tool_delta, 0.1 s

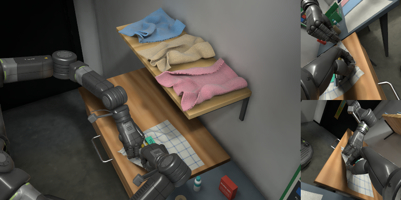R -14 924 673, -11 97 24, -40 -26 88, 0, tips 17 40 125, 24 53 125, 8 49 126, -10 43 56, -22 42 51. L -83 977 767, -1 100 1, -58 -1 81, 0, tips 16 -43 123, 23 -57 125, 6 -53 123, -10 -43 56, -22 -42 51. Base. Camera 1771, 0 68 73, 100 1 0

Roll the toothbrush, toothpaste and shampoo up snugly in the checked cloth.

R500500500t501523490i498491497m497487493r500500500l501499501 L499502495502500501500t501485494i498509497m499505497r500500500l500500500 B500500500
